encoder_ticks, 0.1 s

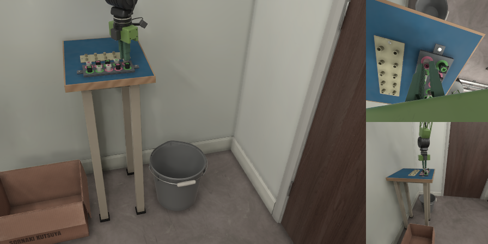R joints 7 63 93 0 24 8, 916 -105 824, 0 0 -100, -26 -97 0, 12. Torso joints 814. Camera -45 -848 1401, 73 37 -58, 48 -88 4
2127,2763,3111,2045,2321,2143,12,814

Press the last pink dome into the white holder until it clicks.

2127,2763,3110,2045,2321,2143,18,814
